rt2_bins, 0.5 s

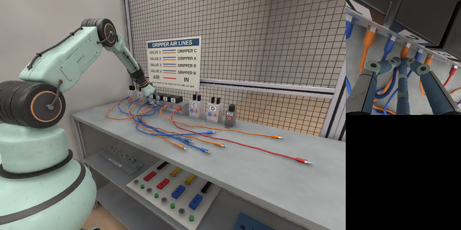R 645 190 58, 40 -19 -90, -10 -98 16, 0, tips 0 -14 147, 5 1 149, -4 1 148. Base. Camera -121 -554 366, 74 58 -34, 61 -79 -2

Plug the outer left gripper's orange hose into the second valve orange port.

0 115 127 128 128 128 128 179 128 128 128 128 128 128 128 128 128 128 128 128
